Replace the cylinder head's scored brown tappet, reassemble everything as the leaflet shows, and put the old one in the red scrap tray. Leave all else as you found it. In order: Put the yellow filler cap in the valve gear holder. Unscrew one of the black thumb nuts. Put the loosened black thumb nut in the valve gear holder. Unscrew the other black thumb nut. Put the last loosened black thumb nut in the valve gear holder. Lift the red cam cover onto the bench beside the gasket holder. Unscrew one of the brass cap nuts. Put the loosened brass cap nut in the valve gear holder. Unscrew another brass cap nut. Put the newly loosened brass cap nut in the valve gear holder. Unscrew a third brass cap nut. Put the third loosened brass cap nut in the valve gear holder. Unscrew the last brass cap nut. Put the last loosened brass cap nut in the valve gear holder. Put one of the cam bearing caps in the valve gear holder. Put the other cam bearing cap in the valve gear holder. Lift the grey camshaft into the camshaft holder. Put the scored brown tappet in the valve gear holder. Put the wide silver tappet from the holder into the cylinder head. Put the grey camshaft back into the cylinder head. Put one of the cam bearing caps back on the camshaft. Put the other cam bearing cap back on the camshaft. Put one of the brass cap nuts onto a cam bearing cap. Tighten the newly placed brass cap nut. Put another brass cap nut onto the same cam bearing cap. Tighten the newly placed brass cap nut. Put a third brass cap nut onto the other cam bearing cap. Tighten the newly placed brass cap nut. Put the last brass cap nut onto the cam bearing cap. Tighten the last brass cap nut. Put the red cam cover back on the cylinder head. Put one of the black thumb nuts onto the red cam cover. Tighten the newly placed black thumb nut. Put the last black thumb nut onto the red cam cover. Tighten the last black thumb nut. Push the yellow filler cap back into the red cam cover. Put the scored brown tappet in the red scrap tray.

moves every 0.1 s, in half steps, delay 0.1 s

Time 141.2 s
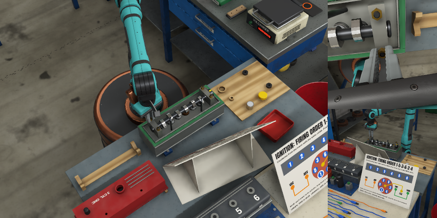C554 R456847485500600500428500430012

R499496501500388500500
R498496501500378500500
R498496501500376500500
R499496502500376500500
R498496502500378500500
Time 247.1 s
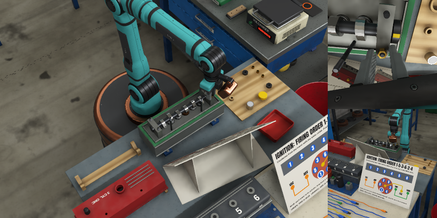C554 R521848511500600500568500573023

R499498502499626502500
R499498502500628500500
R499498502500628500500
R498498502500628500500
R498498500498626500500
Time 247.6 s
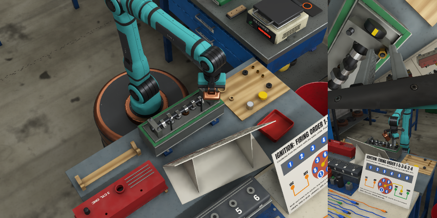C554 R521848511500600500598500481023

R498498501498626501500
R499498503500626500500
R500498503500626500500
R499498502500626500500
R500498500500626500500
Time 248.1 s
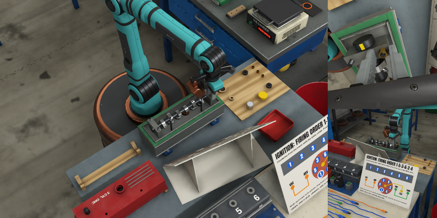C554 R521848511500600500528500404023

R500498500500620500500
R500498502500584500500
R498498502
hold
R498498501500500500477
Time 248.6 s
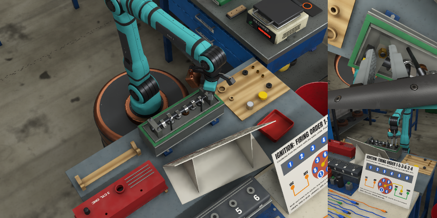C554 R521848511500600500471500404023

hold
hold
hold
R499496502500492500500
R499496502500456500500
R499496502500414500500
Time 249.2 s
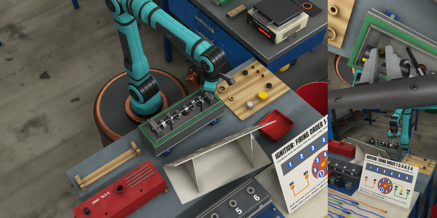C554 R521848511500600500473500404012

R498496502500384500500
R498496502500374500500
R498496502500374500500
R499496502500374500500
R499496502500374500500
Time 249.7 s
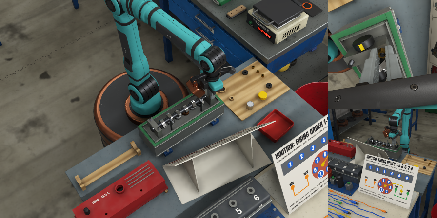C554 R521848511500600500553500415012

R499496501500372500500
R500496503500372500500
R499496503500372500500
R498496502500374500500
R498496502500374500500
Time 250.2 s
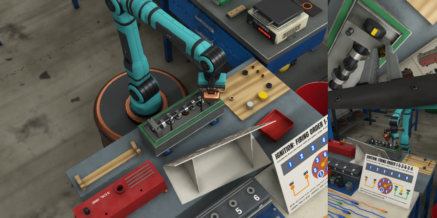C554 R521848511500600500600500509012

R498496502500374500500
R499494502500374500500
R499494502500374500500
R499494501500372500500
R499494503500372500500
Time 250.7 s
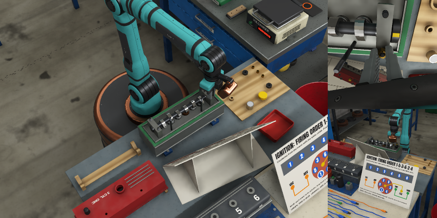C554 R521848511500600500555500584012

R499494503500372500500
R498494502502374500500
R498494502502374500500
R498494501502374500500
R499494502500374500500
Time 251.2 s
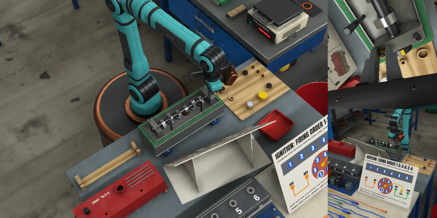C554 R521848511500600500458500591012

R499494502500372500500
R499494501500372500500
R498494501500372500500
R499494503499382503500
R498494502498418502500
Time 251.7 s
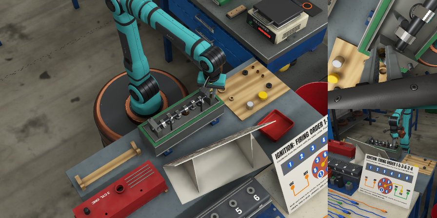C554 R521848511501600500401501513012

hold
R498494502500490500500
hold
hold
R500496502500500500514
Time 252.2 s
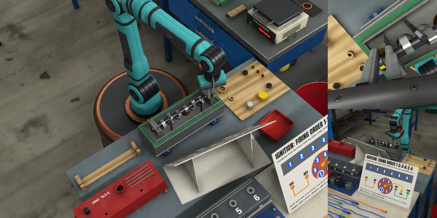C554 R521848511500600500403500477012

R500496502500506500511
R500498502500544500500
R498500502500588500500
R498500502500616500500
R498498502500626500500
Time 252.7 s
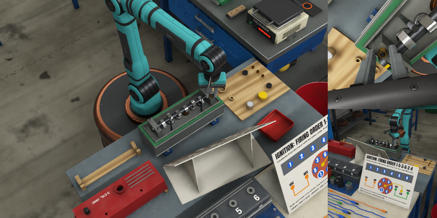C554 R521848511500600500402500521023

R498498500500626500500
R498498501500626500500
R498498501499626498500
R499498501499628499500
R499498502498628499500
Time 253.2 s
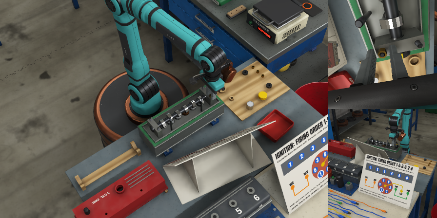C554 R521848511500600500455500590023

R499498502500628500500
R500498502500626500500
R498498502500626498500
R499498502500626498500
R498498501500626500500
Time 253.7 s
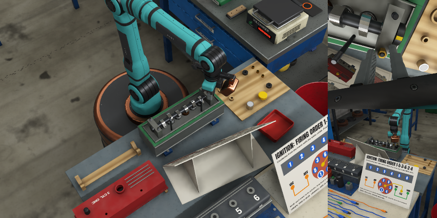C554 R521848511500600500560500580023

R498498501500626500500
R499498502499628502500
R499498502499628502500
R499498502500626500500
R498498502500626500500
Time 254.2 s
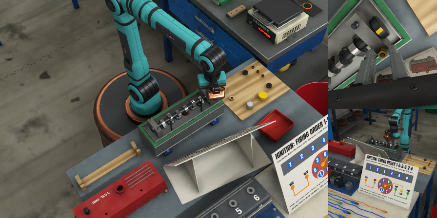C554 R521848511500600500600500501023

R498498502500626500500
R498498501500628500500
R500498500500626500500
R498498501500626500500
R499498502499626502500
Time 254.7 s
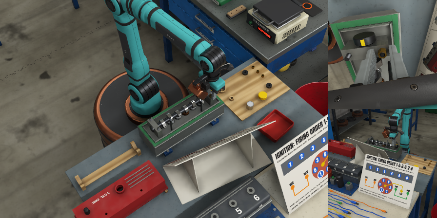C554 R521848511500600500555500416023

R499498502500628500500
R499498502500620500500
R498498502500582500500
R498498502500540500500
hold
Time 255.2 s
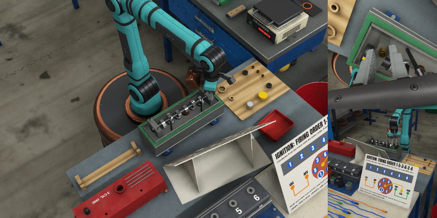C554 R521848511500600500473500404023

R498498501500500500477
hold
hold
R499498502500500500500
R499498502500494500500
R499498502500456500500
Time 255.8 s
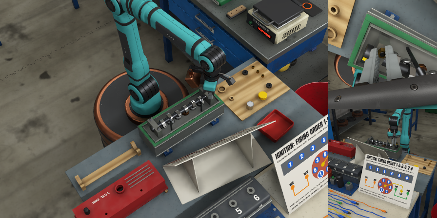C554 R521848511500600500472500404012

R499496502500412500500
R498496502500384500500
R500496502500374500500
R500496502500374500500
R499496502500374500500
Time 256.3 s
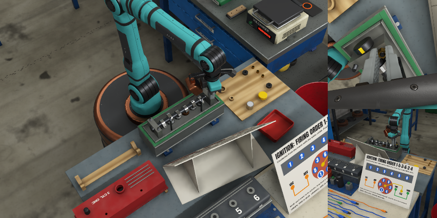C554 R521848511500600500544500410012

R499496502500374500500
R499496501500372500500
R500496503500372500500
R499496503500374500500
R498496502500374500500
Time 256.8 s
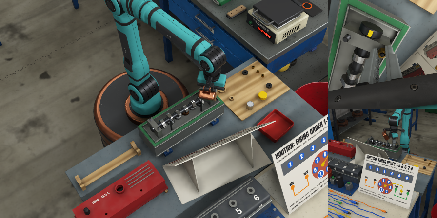C554 R521848511500600500599500489012

R498496502500374500500
R498496502500372500500
R498496504500372500500
R498496503500374500500
R497494503500374500500
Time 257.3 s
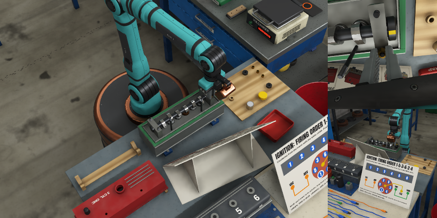C554 R522848511500600500562500578012

R499494503500374500500
R499494503500372500500
R498494502500372500500
R498494502500374500500
R498494501500374500500
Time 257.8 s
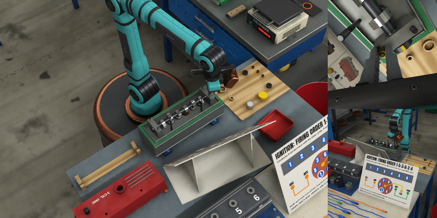C554 R522848511500600500477501597012

R497494501502374501500
R499494502500372503500
R499494501499372501500
R498494501500374500500
R498494501500382500500
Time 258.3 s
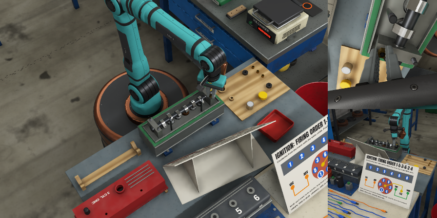C554 R521848511500600500405500532012

R498494502500418500500
R498494502500460500500
hold
hold
hold
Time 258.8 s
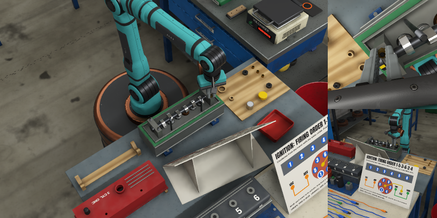C554 R521848511500600500403500477012

R500496502500500500514
R500498502500508500511
R500500502500544500500
R498500500500586500500
R498498500500616500500
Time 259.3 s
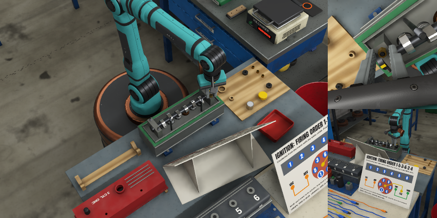C554 R522848511500600500400500492023

R498498500500626500500
R498498502500628500500
R499498503500626500500
R498498501500626500500
R499498501500626500500
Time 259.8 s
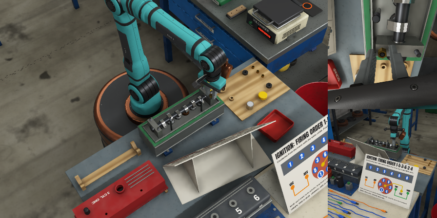C554 R521848511500600500439500579023

R499498502498628499500
R499498502498628499500
R498498502498626500500
R498498502500626500500
R499498502500626500500
